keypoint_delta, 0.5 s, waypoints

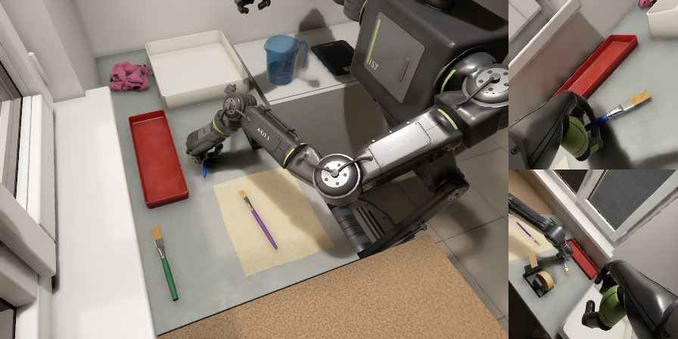R -1 440 906, -7 100 -5, -76 -9 -64, 20, tips 17 22 106, 17 72 108, 6 43 74, -10 40 66, -22 39 59. L -135 735 652, 0 100 1, 99 0 10, 2, tips 18 -31 107, 20 -53 108, 6 -45 63, -10 -42 56, -22 -42 51. Base. Camera 743, 1 77 64, 100 -1 0

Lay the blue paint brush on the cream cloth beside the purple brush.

R500500500497500497504500503t500500500i499499500m500500500r500500500l500500500 L500494500495500498504500499t500497498i500507496m500500500r500500500l500500500 B500500500
